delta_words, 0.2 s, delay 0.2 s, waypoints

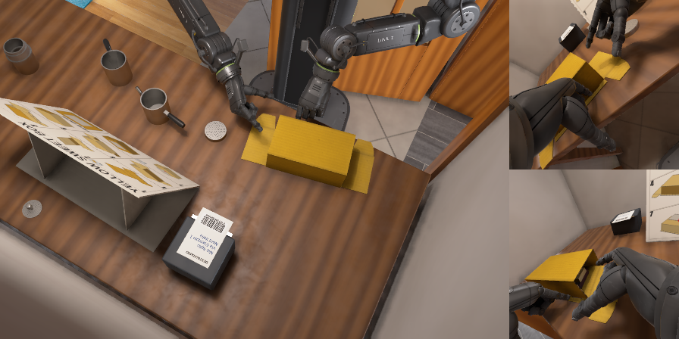R 49 910 574, 85 46 -26, -29 1 -96, 61, tips 13 -10 103, 13 89 104, 5 37 62, -8 34 55, -18 33 50. L 158 954 605, 0 100 1, 48 -1 88, 61, tips 12 10 103, 13 -89 104, 5 -37 62, -9 -34 55, -18 -33 50. Base. Camera 1758, 2 91 42, 100 -3 0

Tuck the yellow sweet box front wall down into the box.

R right 0 close 1t500500501i500500500m500500500r500500500l500500500 L right 2 near 1 tipaway 0 close 1t500500500i500500500m500500500r500500500l500500500 B500500500
